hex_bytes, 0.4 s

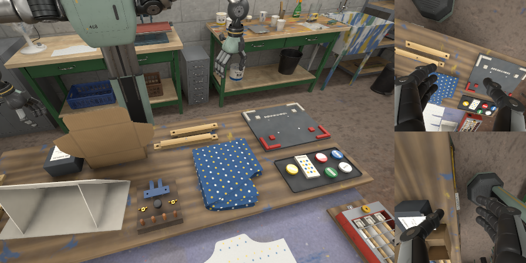R -747 569 667, 16 98 5, -27 -1 96, 62, tips 0 -41 145, 23 39 147, 0 39 147, -23 39 147. L 145 409 795, 0 100 -1, 89 1 45, 90, tips 0 55 145, 23 -53 147, 0 -53 147, -23 -53 147. Base. Camera 717, -1 71 71, 100 1 0

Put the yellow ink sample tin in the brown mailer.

7FC8007FF80080080082E80080080080080080080080080080080080083F98F8A37FF81441C47E800800800800800800800800800800800800800800800
